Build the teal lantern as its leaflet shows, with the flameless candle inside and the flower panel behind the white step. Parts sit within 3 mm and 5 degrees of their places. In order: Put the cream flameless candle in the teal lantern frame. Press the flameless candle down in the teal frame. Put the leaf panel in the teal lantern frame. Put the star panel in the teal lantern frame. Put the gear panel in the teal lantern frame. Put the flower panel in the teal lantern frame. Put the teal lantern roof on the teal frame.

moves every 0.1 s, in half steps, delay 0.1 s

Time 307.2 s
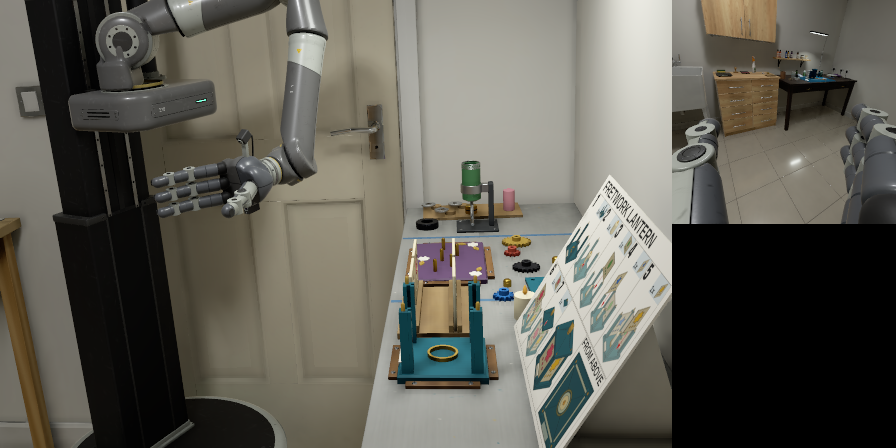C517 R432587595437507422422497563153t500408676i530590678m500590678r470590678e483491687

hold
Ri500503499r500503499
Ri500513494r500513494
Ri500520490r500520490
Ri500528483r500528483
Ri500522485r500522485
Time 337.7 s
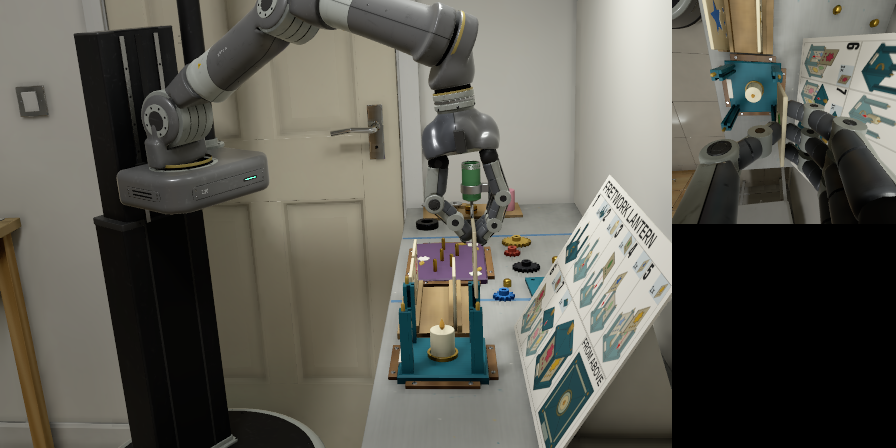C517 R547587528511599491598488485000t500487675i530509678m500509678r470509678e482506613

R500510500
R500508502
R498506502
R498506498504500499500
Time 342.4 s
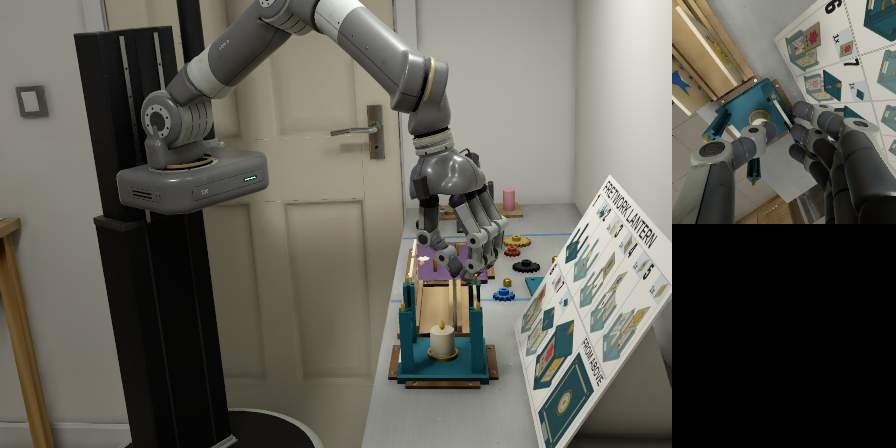C517 R544602532521597489569477432017t500479676i530519678m500518678r470518678e482502618

R491492518500538490500
R491494518500540490500
R491494518498540490500
R491494518498538488500e505480546
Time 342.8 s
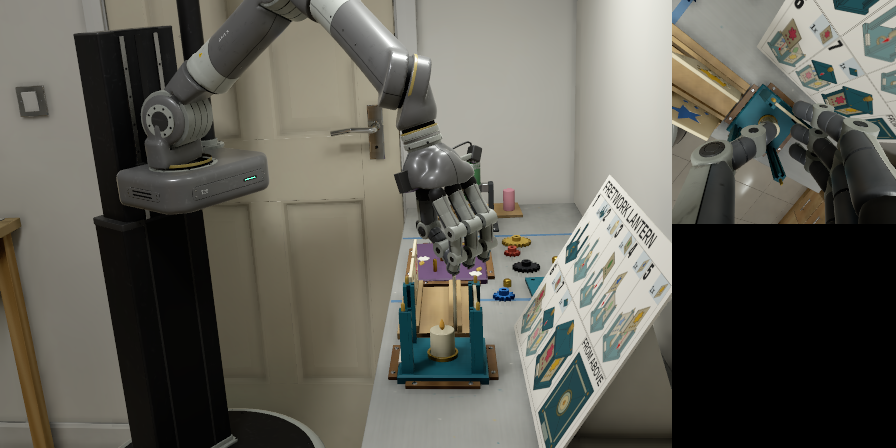C517 R542600535525595482544472414017t500479676i530519678m500518678r470518678e482496626

R491494518498538488500
R491496518498538488500
R491496516498538488500
R489496516498538488500
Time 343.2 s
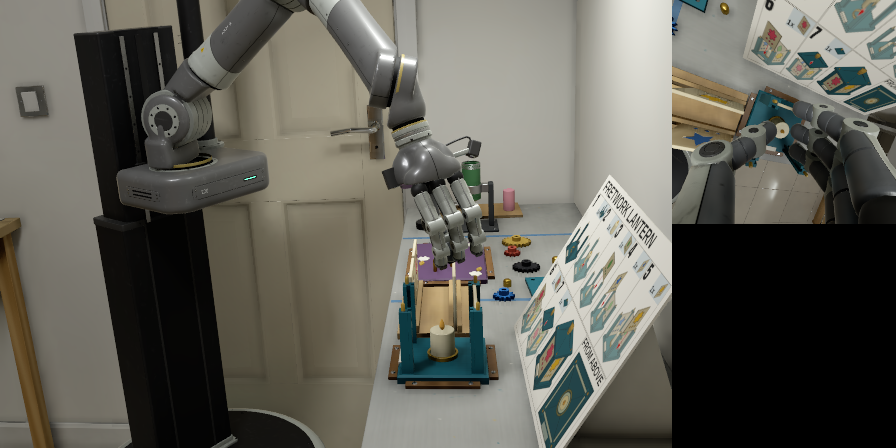C517 R541599539527592472514468406017t500479676i530519678m500518678r470518678e483492636

R491496518498538488500
R492496520497538486500
R492498520497538486500
R491498518495538487500
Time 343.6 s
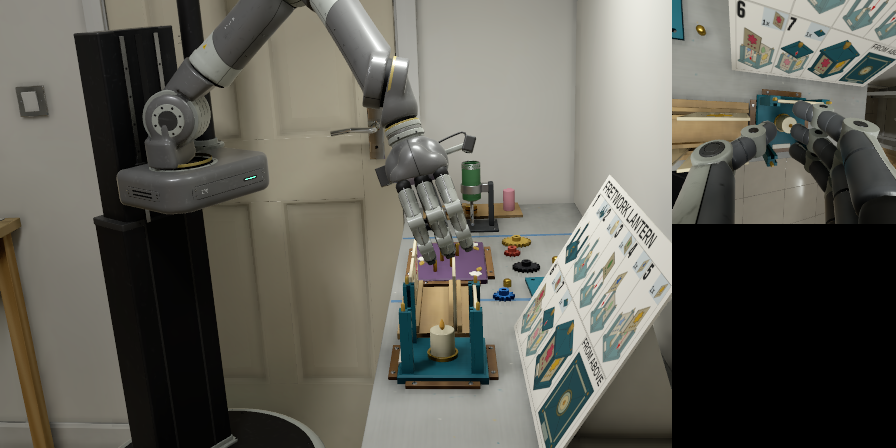C517 R538598543527588462478467408017t500479676i530519678m500518678r470518678e484489649

R493500518495536487500
R493498518495536487500
R491498516495538487500
R493500518495538487500
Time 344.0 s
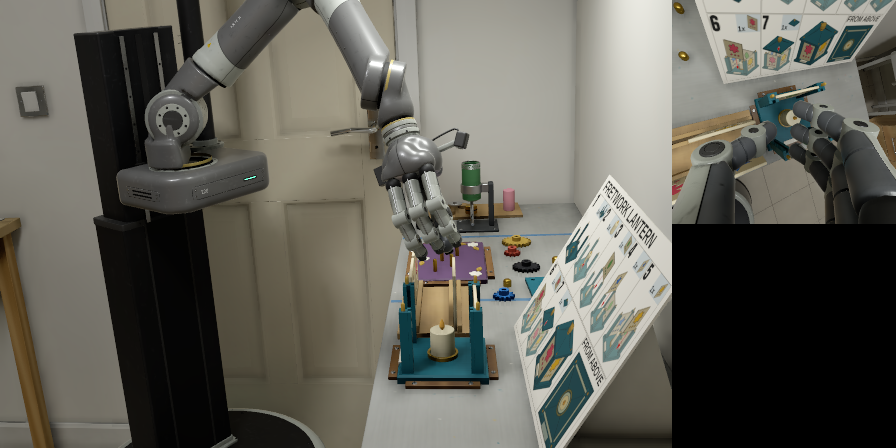C517 R536597547523584452449468420017t500479676i530519678m500518678r470518678e487491660

R494500520493538487500e533542573
R493500518493538487500
R493500518493538487500
R493500518493538487500
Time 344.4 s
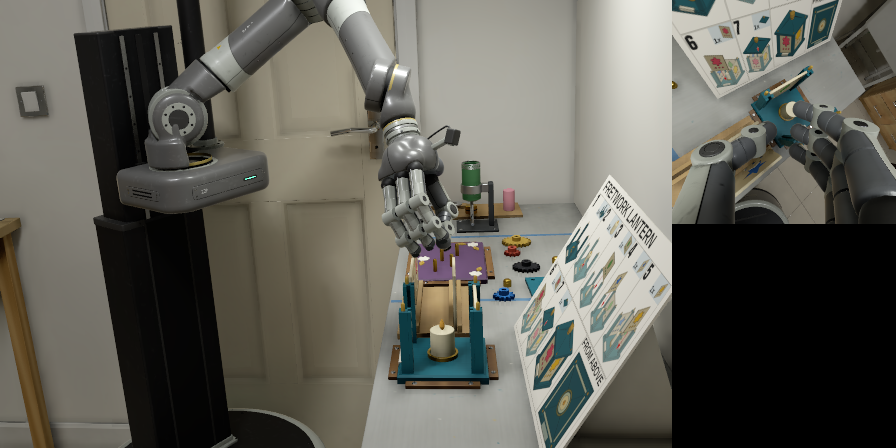C517 R535597551516580442425472440017t500479676i530519678m500518678r470518678e494501676

R493500518493536485500
R493500518493536485500
R493500516491538485500
R493500516491538485500
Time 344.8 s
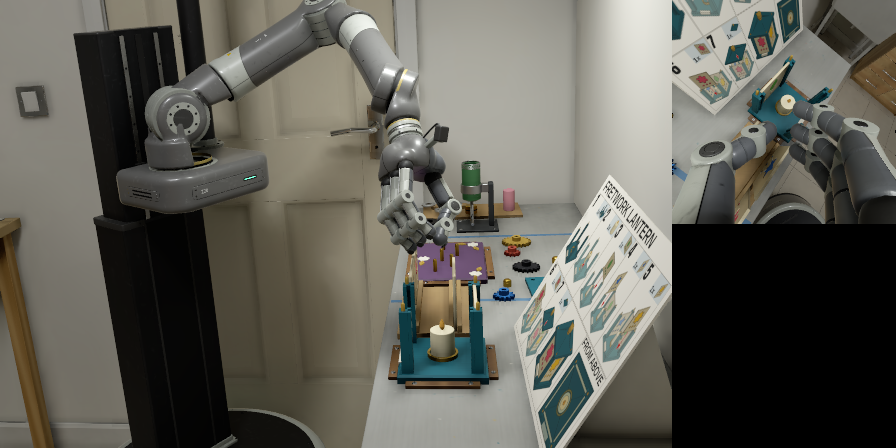C517 R533597554508575434408479466017t500479676i530519678m500518678r470518678e499517690

R493500518491536485500
R493500516491536487500
R495502515491536487500
R495504515491536485500
